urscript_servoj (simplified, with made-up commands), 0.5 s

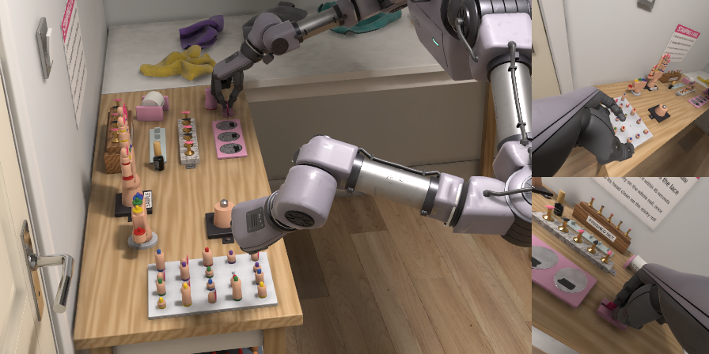R joints -19 62 96 52 -31 11, 440 -571 29, 10 0 -99, 99 -1 10, 0, tips 15 40 124, 21 51 125, 5 51 125, -11 40 63, -27 38 57. L joints 3 58 114 95 -68 23, 441 311 182, -29 -67 -69, -96 25 16, 23, tips 15 -20 125, 23 -73 125, 5 -43 74, -11 -40 66, -27 -38 59. Torso joints 488. Base. Camera 565 1565 949, -9 -88 -47, -99 13 -5
right: servoj([-0.3393, 1.0757, 1.6754, 0.9123, -0.5405, 0.1969])
right: rq_move(255)
right: set_thumb([0.015, 0.040, 0.124])
right: set_index([0.021, 0.051, 0.125])
right: set_middle([0.005, 0.051, 0.125])
right: set_ring([-0.011, 0.040, 0.063])
right: set_little([-0.027, 0.038, 0.057])
left: servoj([0.0486, 1.0100, 1.9864, 1.6580, -1.1815, 0.4029])
left: rq_move(193)
left: set_thumb([0.015, -0.020, 0.125])
left: set_index([0.023, -0.073, 0.125])
left: set_middle([0.005, -0.043, 0.074])
left: set_ring([-0.011, -0.040, 0.066])
left: set_little([-0.027, -0.038, 0.059])
set_torso([0.488])
set_base([0.000, 0.000, 0.0000])

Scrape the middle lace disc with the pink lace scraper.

right: servoj([-0.4232, 1.0982, 1.8101, 0.7193, -0.5496, 0.4339])
right: set_thumb([0.019, 0.069, 0.110])
right: set_index([0.020, 0.036, 0.118])
right: set_middle([0.005, 0.037, 0.117])
right: set_ring([-0.011, 0.041, 0.058])
right: set_little([-0.027, 0.038, 0.054])
left: servoj([0.0473, 1.0143, 1.9857, 1.6614, -1.1794, 0.4013])
left: rq_move(192)
left: set_thumb([0.014, -0.020, 0.124])
left: set_index([0.023, -0.074, 0.125])
set_base([0.000, 0.000, -0.0001])
